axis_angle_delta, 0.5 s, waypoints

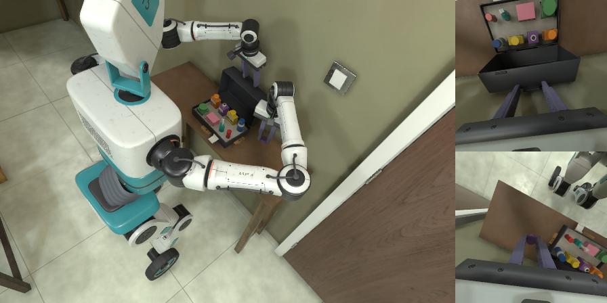R 446 -268 157, 5 1 -100, -27 96 0, 25. L 608 -29 208, 29 -2 -96, 7 100 0, 58. Base. Camera -204 -559 980, 48 33 -81, 71 -69 14

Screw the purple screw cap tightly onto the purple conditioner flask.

right position: 0.3 1.8 -0.2; rotation: 0.50 -0.38 -0.78 0.7; gripper: 0.0
left position: -0.4 0.0 1.6; rotation: -0.24 -0.96 0.18 0.2; gripper: 6.0
